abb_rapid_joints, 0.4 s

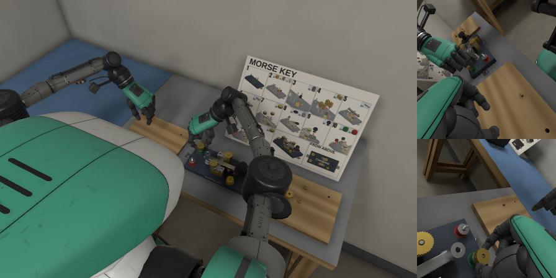R joints 84 -2 -87 38 118 -79 -87, 521 86 52, 0 0 -100, -52 85 0, 11, tips 14 29 124, 16 65 125, 7 45 69, -10 42 61, -22 41 56. L joints 86 61 -87 76 123 -79 -83, 502 301 93, 0 0 -100, 6 100 0, 15, tips 15 -25 124, 15 -68 126, 6 -43 74, -10 -40 66, -21 -39 59. Torso joints 285. Base. Camera -45 -220 849, 58 28 -77, 44 -90 1
T_ROB_R: MoveAbsJ [83.8,-1.8,-87.4,38.0,118.2,-79.3,-87.2], vmax, fine, tool0;
T_ROB_R: g_MoveTo 10.9;
T_ROB_R: Set_thumb [13.8,28.9,123.9];
T_ROB_R: Set_index [15.8,64.9,125.1];
T_ROB_R: Set_middle [6.7,44.7,69.1];
T_ROB_R: Set_ring [-10.2,42.3,61.5];
T_ROB_R: Set_little [-21.6,40.9,56.0];
T_ROB_L: MoveAbsJ [85.9,60.8,-86.6,76.2,123.5,-78.7,-83.5], vmax, fine, tool0;
T_ROB_L: g_MoveTo 15.4;
T_ROB_L: Set_thumb [14.7,-25.4,124.4];
T_ROB_L: Set_index [14.9,-68.5,125.6];
T_ROB_L: Set_middle [6.4,-43.1,74.0];
T_ROB_L: Set_ring [-10.1,-40.0,65.9];
T_ROB_L: Set_little [-21.1,-39.5,59.0];
Set_torso [284.8];
Set_base [0.0,0.0,0.0];

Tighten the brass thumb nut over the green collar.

T_ROB_R: MoveAbsJ [83.8,-1.7,-87.4,38.1,118.2,-79.3,-87.1], vmax, fine, tool0;
T_ROB_R: g_MoveTo 15.1;
T_ROB_R: Set_thumb [4.9,26.9,124.0];
T_ROB_R: Set_index [24.4,66.7,125.1];
T_ROB_R: Set_middle [6.6,44.7,69.2];
T_ROB_R: Set_little [-21.4,40.9,56.1];
T_ROB_L: g_MoveTo 15.1;
T_ROB_L: Set_thumb [14.6,-25.2,124.4];
T_ROB_L: Set_index [14.7,-68.3,125.6];
T_ROB_L: Set_middle [6.3,-43.2,74.2];
T_ROB_L: Set_ring [-10.1,-39.7,65.2];
T_ROB_L: Set_little [-20.9,-39.5,59.1];
Set_base [0.0,-0.2,0.0];
